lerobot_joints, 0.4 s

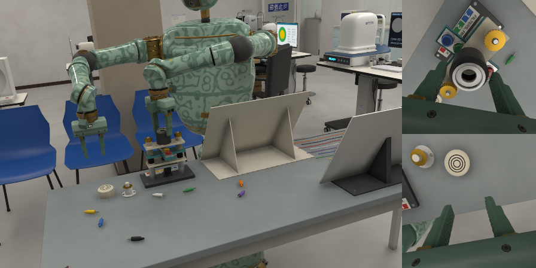R joints 94 48 -103 80 -115 90 -26, 543 -336 145, 1 0 -100, 51 -86 0, 46. L joints 101 -10 -103 71 127 -94 74, 442 -113 193, 0 -1 -100, 55 83 -1, 62. Torso joints 356. Base. Camera 1590 268 603, -92 -19 -34, -18 98 -7
{"right_j1.pos": 94.4, "right_j2.pos": 48.3, "right_j3.pos": -103.0, "right_j4.pos": 79.6, "right_j5.pos": -115.1, "right_j6.pos": 89.6, "right_j7.pos": -25.9, "right_grip.pos": 42, "left_j1.pos": 100.7, "left_j2.pos": -9.7, "left_j3.pos": -103.0, "left_j4.pos": 71.0, "left_j5.pos": 127.1, "left_j6.pos": -93.5, "left_j7.pos": 73.5, "left_grip.pos": 57, "t1.pos": 356.3, "forward.pos": 0.0, "left.pos": 0.0, "turn_left.pos": 0.0}

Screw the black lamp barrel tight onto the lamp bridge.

{"right_j1.pos": 94.4, "right_j2.pos": 48.3, "right_j3.pos": -103.0, "right_j4.pos": 79.6, "right_j5.pos": -115.1, "right_j6.pos": 89.7, "right_j7.pos": -25.9, "right_grip.pos": 42, "left_j1.pos": 103.5, "left_j2.pos": -10.3, "left_j3.pos": -106.5, "left_j4.pos": 70.9, "left_j5.pos": 129.8, "left_j6.pos": -89.8, "left_j7.pos": 95.0, "left_grip.pos": 12, "t1.pos": 356.3, "forward.pos": 0.1, "left.pos": 0.0, "turn_left.pos": 0.0}
